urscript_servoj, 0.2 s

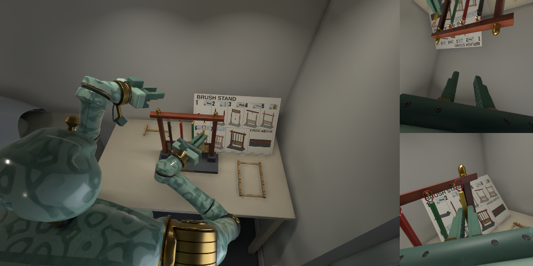R joints 34 24 -46 127 -13 -120 -80, 527 -242 256, 82 -57 -1, -57 -82 0, 8. L joints 82 -8 -34 108 74 -128 -108, 532 -83 462, 69 -54 -47, 62 78 1, 30. Torso joints 255. Base. Camera -23 -257 893, 67 3 -74, 6 -100 2
servoj([0.6007, 0.4160, -0.8060, 2.2215, -0.2340, -2.1012, -1.3956]) # right
rq_move(237) # right
servoj([1.4271, -0.1480, -0.5995, 1.8781, 1.2949, -2.2324, -1.8889]) # left
rq_move(184) # left
set_torso([0.255])
set_base([0.000, 0.000, 0.0000])

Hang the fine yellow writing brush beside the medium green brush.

servoj([0.6168, 0.4198, -0.8069, 2.1918, -0.2373, -2.0794, -1.3867]) # right
rq_move(255) # right
set_base([0.000, 0.000, 0.0001])
